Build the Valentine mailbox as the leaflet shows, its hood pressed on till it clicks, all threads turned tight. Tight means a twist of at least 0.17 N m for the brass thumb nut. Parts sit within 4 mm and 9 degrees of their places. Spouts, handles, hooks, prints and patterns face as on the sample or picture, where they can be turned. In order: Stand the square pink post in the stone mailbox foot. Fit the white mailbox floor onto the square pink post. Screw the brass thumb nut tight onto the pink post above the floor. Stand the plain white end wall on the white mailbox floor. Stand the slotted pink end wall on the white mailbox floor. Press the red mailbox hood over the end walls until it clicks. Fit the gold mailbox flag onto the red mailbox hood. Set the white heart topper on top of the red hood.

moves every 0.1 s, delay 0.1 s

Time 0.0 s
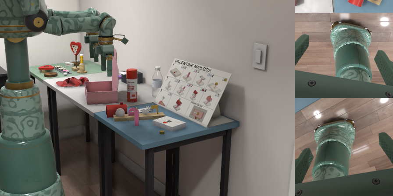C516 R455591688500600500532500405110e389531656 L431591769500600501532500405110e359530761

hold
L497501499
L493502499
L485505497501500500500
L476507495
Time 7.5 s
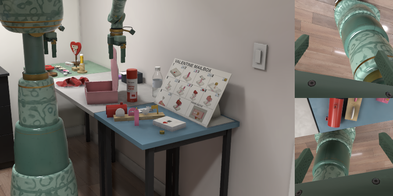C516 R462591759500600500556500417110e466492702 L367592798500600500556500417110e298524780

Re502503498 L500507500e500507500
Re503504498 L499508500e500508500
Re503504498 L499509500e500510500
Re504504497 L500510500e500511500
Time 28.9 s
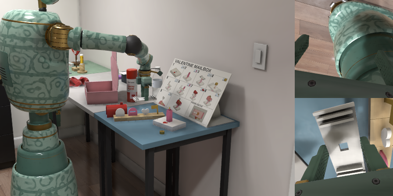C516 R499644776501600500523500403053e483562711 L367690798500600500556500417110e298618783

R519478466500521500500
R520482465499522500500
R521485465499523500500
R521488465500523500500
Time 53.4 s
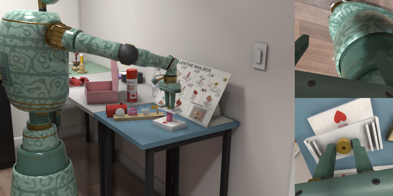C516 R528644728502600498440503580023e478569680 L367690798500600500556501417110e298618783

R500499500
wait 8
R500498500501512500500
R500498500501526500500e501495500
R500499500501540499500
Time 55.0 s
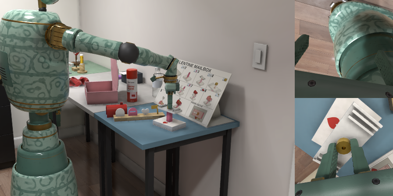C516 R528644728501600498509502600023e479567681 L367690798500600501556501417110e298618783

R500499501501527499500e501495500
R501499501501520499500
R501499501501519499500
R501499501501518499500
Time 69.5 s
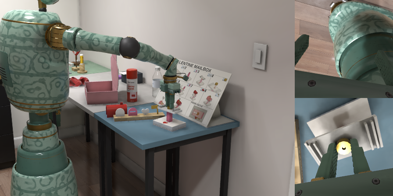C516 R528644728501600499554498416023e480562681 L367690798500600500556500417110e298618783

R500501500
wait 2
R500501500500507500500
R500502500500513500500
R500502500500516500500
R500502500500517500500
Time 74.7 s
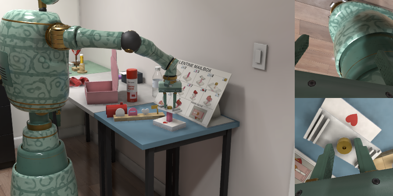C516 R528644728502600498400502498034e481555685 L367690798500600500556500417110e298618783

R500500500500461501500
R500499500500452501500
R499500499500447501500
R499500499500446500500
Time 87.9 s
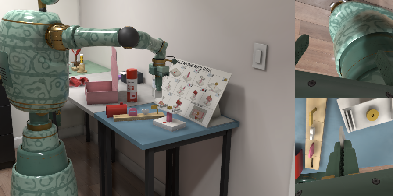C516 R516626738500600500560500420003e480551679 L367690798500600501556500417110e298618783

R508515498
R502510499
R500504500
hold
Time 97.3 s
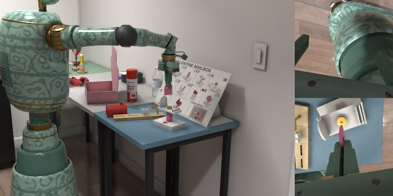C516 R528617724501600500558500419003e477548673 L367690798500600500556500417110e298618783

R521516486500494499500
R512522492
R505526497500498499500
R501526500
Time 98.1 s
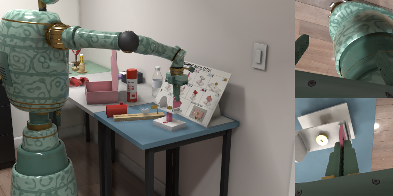C516 R536631719502600500564499424003e479555678 L367690798500600500556500417110e298618783

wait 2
R499499500
hold
R499500500
R499501500499501501500
R499502500
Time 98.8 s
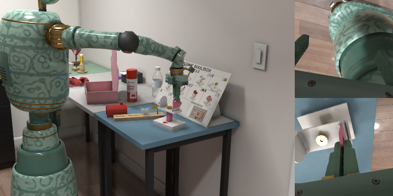C516 R536632719502600500564499424003e479555678 L367690798500600500556500417110e298618783

R499503501
R500503500
R500503500
R500502500
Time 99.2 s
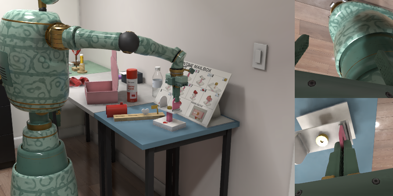C516 R535633719501600499564499423003e480556679 L367690798500600500556500417110e298618783

R499503500
R499503500
R500503500
R500503500
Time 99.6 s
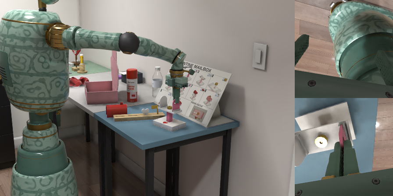C516 R535634719501600499564499423003e480556679 L367690798500600500556500417110e298618783

R500503500
hold
hold
hold
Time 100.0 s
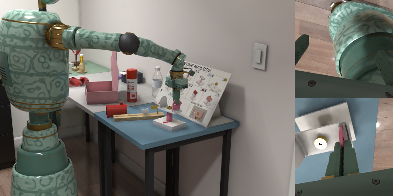C516 R535636719501600499564499423003e480557680 L367690798500600500556500417110e298618783

R499500500500500500514
hold
hold
hold
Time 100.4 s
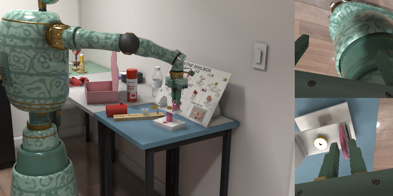C516 R535636719501600499564499423017e480557680 L367690798500600500556500417110e298618783

hold
hold
hold
hold
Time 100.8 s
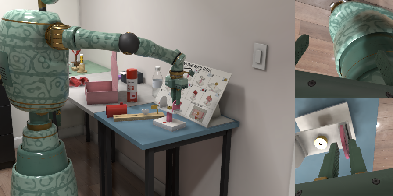C516 R535636719501600499564499423017e480557680 L367690798500600500556500417110e298618783

hold
hold
hold
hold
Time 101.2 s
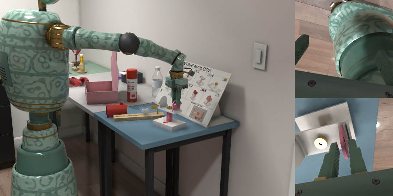C516 R535636719501600499564499423017e480557680 L367690798500600500556500417110e298618783

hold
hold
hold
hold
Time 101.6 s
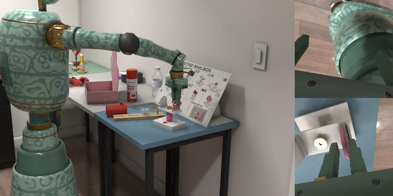C516 R535636719501600499564499423017e480557680 L367690798500600500556500417110e298618783

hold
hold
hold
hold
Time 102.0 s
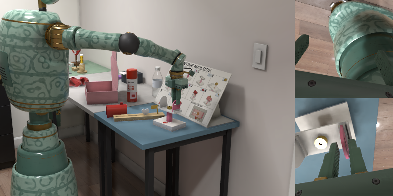C516 R535636719501600499564499423017e480557680 L367690798500600500556500417110e298618783

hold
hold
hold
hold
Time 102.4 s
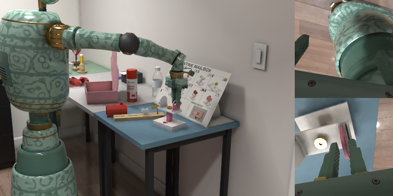C516 R535636719501600499564499423017e480557680 L367690798500600500556500417110e298618783

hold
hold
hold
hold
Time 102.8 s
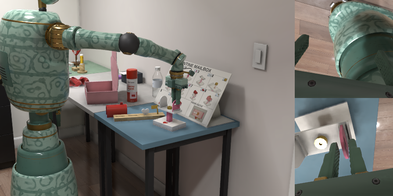C516 R535636719501600499564499423017e480557680 L367690798500600500556500417110e298618783

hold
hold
R500494500
R500489500
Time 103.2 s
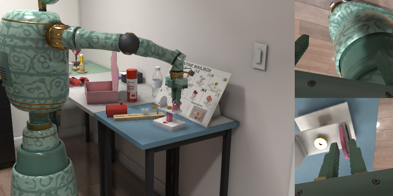C516 R535635719501600499564499423017e480557679 L367690798500600500556501417110e298618783

R500482500
R498478501500501500500
R491477506500502500500
R482480512500503500500
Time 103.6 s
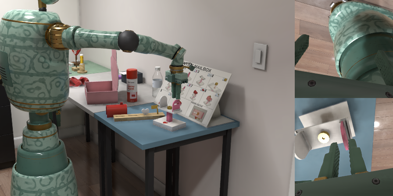C516 R535628720501600499563499422017e479554678 L367690798500600500556501417110e298618783

R471485519500505500500
R463490524500507500540
R458493527500508501540e498490496
R458496527500508501540e499491499
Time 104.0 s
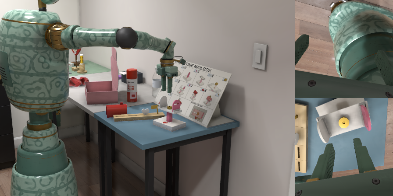C516 R520622729501600499555499417057e478549674 L367690798500600501556501417110e298618783

R457499528500508501500e501492504
R456501528500508501500
R456503528500508501500
R457505528501508501500
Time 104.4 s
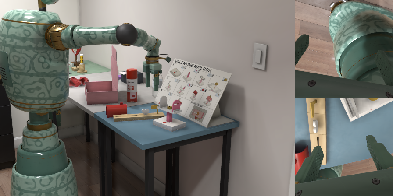C516 R504622739501600499547499412072e478547675 L367690798500600500556501417110e298618783

R458506528501508500500
R457508528500508500500
R457510528500507501500
R458512527501507501500
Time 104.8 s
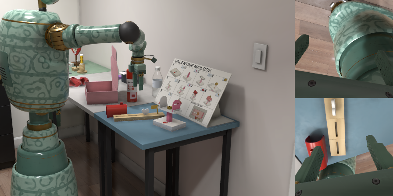C516 R486625751501600499536499407072e480545682 L367690798500600501556501417110e298618783

R459515526501508501500
R460518526501508500500
R462523525500507500500
R465527522500506501500
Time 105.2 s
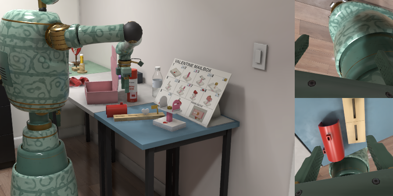C516 R468634763501600500525499403072e483548700 L367690798500600501556501417110e298618783

R473530517501505501500
R483530511501503500500
R491524505
R497516502501501500500
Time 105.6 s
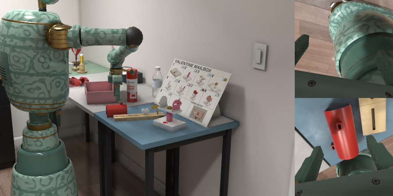C516 R459646768501600500520500402072e483556710 L367690798500600500556501417110e298618783

R500507500
R500502499
hold
hold
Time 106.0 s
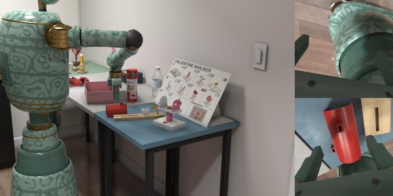C516 R459648768501600501519500402072e483557710 L367690798500600500556500417110e298618783

R500504500
R500509500e499503506
R500518500e499509506
R501524500
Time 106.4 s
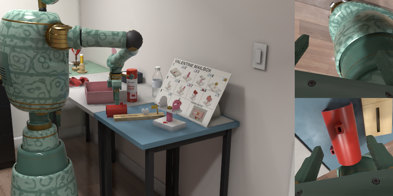C516 R459650768501600501519500402072e483558711 L367690798500600501556501417110e298618783

R500525499
R500519499
R499513500500500500500
R500507501
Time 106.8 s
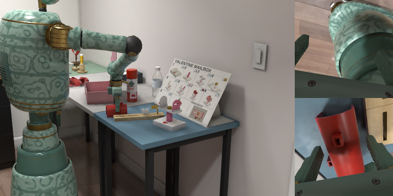C516 R459660768501600500519500402072e482565713 L367690798500600500556501417110e298618783

R500503500
hold
hold
R500499500500500500460
R500500500500500500460
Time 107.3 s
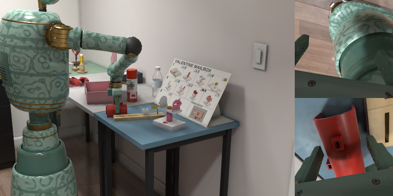C516 R459661768501600500520500402072e482566713 L367690798500600500556500417110e298618783

R500500500500500500460
hold
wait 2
R500499500500500500460
R500500500500500500490
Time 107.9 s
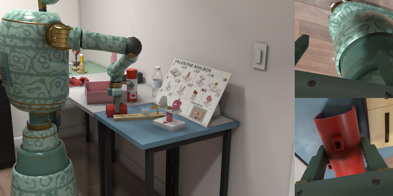C516 R459661768500600500520500402054e482566713 L367690798500600500556500417110e298618783

R500500500500500500490
R500500500500500500490
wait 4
R499494500
R500488500500499500500
R502477499500498500500
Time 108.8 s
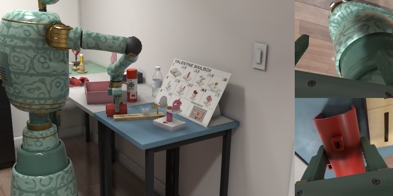C516 R459659768501600500520500402053e482564712 L367690798500600500556500417110e298618783

R504468497500496500500
R510460494500492500500
R515458490499487500500
R521459487499482500500
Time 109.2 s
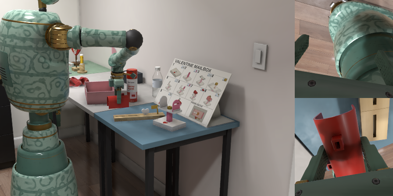C516 R462646767501600501528501404053e483557708 L367690798500600500556500417110e298618783

R525463485499478500500
R527468484500476500500
R529473483500475500500
R530477482499474500500
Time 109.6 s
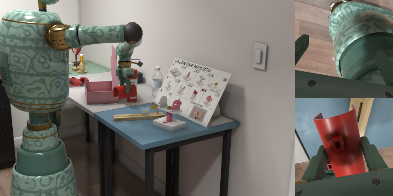C516 R473631760500600501557500418053e483548696 L367690798500600500556500417110e298618783

R531479481499473500500
R532482481500472499500
R532484481500472499500
R532486481499472500500
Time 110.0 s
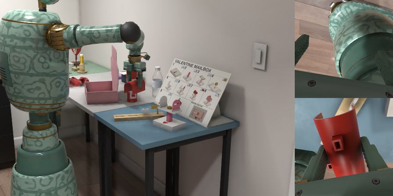C516 R486623753501600500584500446053e481546685 L367690798500600500556500417110e298618783

R533488481499472500500
R533490481500471499500
R533491480500471499500
R533492480500471499500
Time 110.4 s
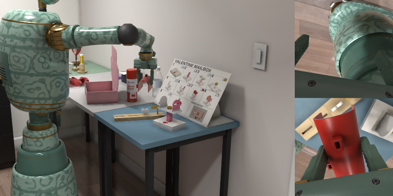C516 R500618745500600500599500484053e479547678 L367690798500600500556500417110e298618783

R533494481500471500500
R534497480499471499500
R533499480499471499500
R532502480500471499500e501504501
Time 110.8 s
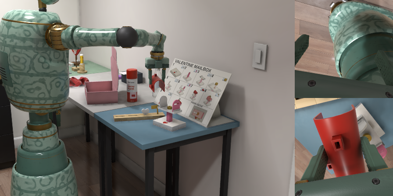C516 R514616736501600499597500526053e478549675 L367690798500600500556500417110e298618783

R531504482500472499500
R527508484500476499500
R521513488500481499500
R512517494500489499500
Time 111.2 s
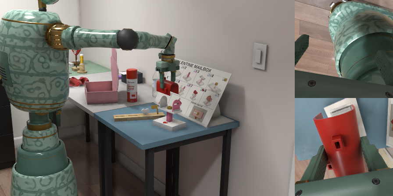C516 R526619729501600500581500559053e478552676 L367690798500600500556500417110e298618783

R504520498
R501516500
R500510500500500500500
R499504500
